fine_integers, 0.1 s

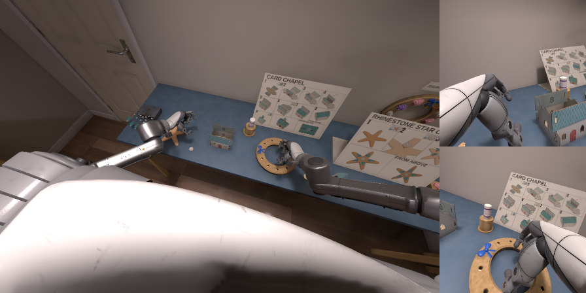R 526 -159 89, 9 36 -93, 99 7 13, 33, tips 14 17 125, 16 85 126, 7 47 80, -11 43 71. L 521 304 136, 32 -52 -79, -94 -4 -35, 34, tips 14 -16 125, 16 -85 126, 6 -47 80, -11 -43 71. Base. Head 18 61. Camera 115 21 765, 46 15 -88, 32 -95 0
52608,-15889,8856,-19675,-21580,-5018,3321,1389,1677,12489,1589,8531,12583,673,4704,7996,-1070,4342,7093,52141,30394,13623,19565,-20798,9475,3357,1377,-1612,12496,1581,-8521,12601,619,-4657,8019,-1060,-4331,7144,0,0,0,3205,10650

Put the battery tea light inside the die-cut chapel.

51087,-22047,8478,-19494,-22769,-3489,3343,1372,1674,12488,1589,8543,12586,675,4706,7984,-1073,4374,7022,52277,30412,13492,19626,-20755,9493,3367,1392,-1601,12498,1580,-8524,12596,617,-4658,8029,-1060,-4331,7153,-4,7,5,3186,10644
